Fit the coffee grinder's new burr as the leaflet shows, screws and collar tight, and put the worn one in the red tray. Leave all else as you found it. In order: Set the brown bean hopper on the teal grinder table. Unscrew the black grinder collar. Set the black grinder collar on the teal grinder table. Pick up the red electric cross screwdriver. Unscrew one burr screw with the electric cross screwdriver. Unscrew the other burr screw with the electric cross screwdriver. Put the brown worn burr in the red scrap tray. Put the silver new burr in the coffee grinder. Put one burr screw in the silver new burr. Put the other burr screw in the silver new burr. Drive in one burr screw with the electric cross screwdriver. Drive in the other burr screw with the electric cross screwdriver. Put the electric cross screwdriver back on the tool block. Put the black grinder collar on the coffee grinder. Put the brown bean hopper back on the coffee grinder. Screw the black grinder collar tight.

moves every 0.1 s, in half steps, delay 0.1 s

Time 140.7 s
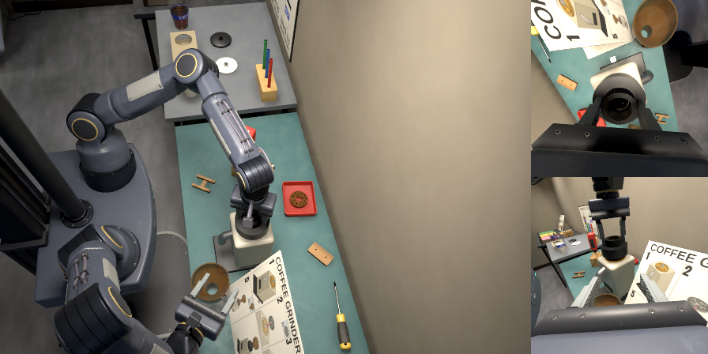C559 R484757328544526586589500455072e440666286 L503758373500600500402500522058e464687441

L497498501500420500500
L497498501500430500500
L496500500500446500500e480468475
L497500503500456500500e457436446
L497498503500460500500e440424424
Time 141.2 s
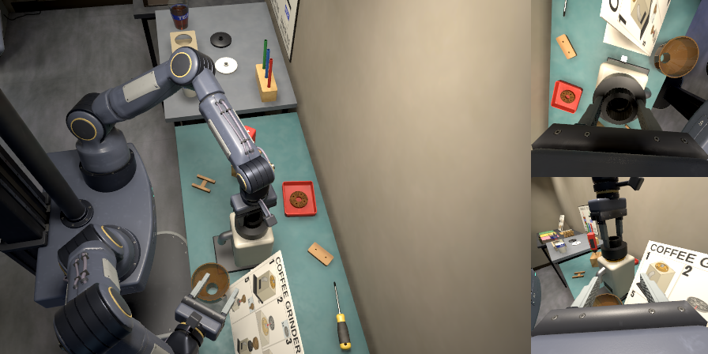C559 R484757328544526586589500455072e440666285 L503758373499600500409499459058e462681437

L499494502501458498500e438434413
L499496502501456498500e437450404
L499498504500452500500e438466397
L500498506500456500500e447486407
L500500504501474498500
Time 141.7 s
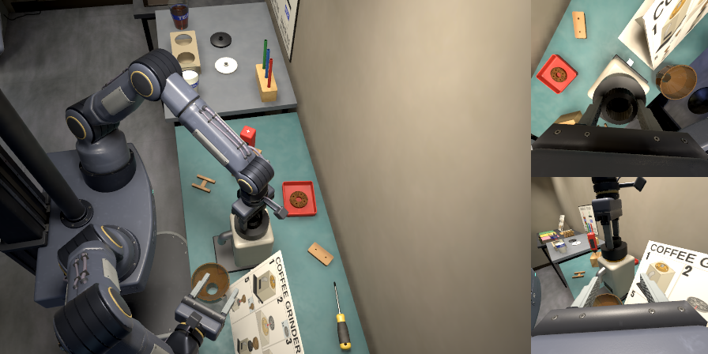C559 R484757328544526586589500455072e440666285 L503758373499600500436499423058e442665409

L499506504e491502475
L498512506e501504487
L497512503e502506490
L497508503e503506493
hold
